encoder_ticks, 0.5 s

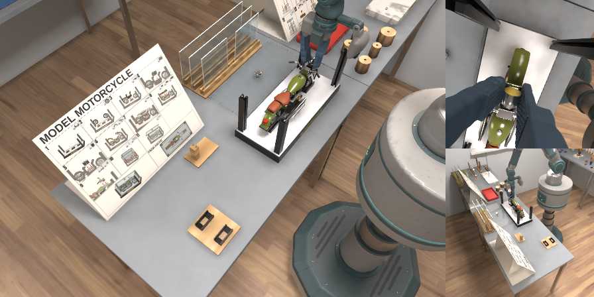R joints 17 34 125 2 22 -110, 442 -120 921, -1 2 -100, -100 -2 1, 21. Torso joints 266. Base. Camera 132 698 1706, 36 -42 -83, -78 -62 -2
2239,2437,3470,2076,2297,797,21,266,0,0,2048

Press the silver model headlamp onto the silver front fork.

2235,2452,3467,2063,2285,813,10,266,0,0,2048
